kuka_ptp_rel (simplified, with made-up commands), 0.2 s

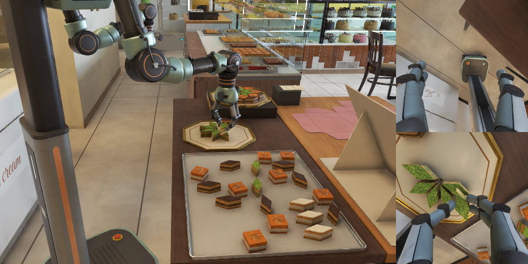R joints 3 11 87 11 -91 74, 436 -306 73, -1 0 -100, 27 -96 -1, 21, tips 0 -20 145, 12 16 146, -12 20 147. L joints 7 -4 108 -5 -115 89, 438 220 201, 0 0 -100, 0 -100 0, 126, tips 0 75 145, 12 -74 147, -12 -74 147. Torso joints 945. Base. Camera -357 -1124 546, 58 71 -41, 78 -63 1

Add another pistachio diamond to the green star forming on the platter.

R: PTP_REL {A1 0.08, A2 -0.04, A3 -0.10, A4 -0.05, A5 0.00, A6 -0.02}
R: GRIP(19.0)
R: SET_thumb({thumb_x 0.0, thumb_y -1.1, thumb_z 0.3})
L: PTP_REL {A1 0.07, A2 0.05, A3 -0.12, A4 0.07, A5 0.03, A6 0.03}
SET_base({forward 33.1, left 40.6, turn_left 0.01})
